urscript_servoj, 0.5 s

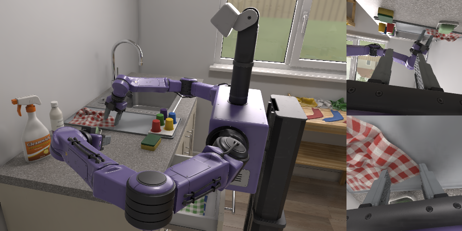R joints 79 47 105 82 41 97 105, 645 -284 946, 32 -2 -95, -93 18 -32, 53. L joints 112 65 68 104 0 -66 -61, 492 134 1083, -2 -91 -41, 100 -2 0, 40. Torso joints 730. Base. Camera 90 903 1555, 18 -90 -41, -98 -21 4
servoj([1.3865, 0.8259, 1.8282, 1.4357, 0.7160, 1.6940, 1.8323]) # right
rq_move(112) # right
servoj([1.9501, 1.1408, 1.1820, 1.8127, -0.0041, -1.1459, -1.0598]) # left
rq_move(146) # left
set_torso([0.730])
set_base([0.000, 0.000, 0.0000])

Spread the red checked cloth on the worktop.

servoj([1.4831, 0.6660, 1.7740, 1.1530, 0.7483, 1.9605, 1.9276]) # right
servoj([1.9486, 1.1407, 1.1818, 1.8124, -0.0042, -1.1453, -1.0618]) # left
set_base([0.000, 0.000, 0.0003])
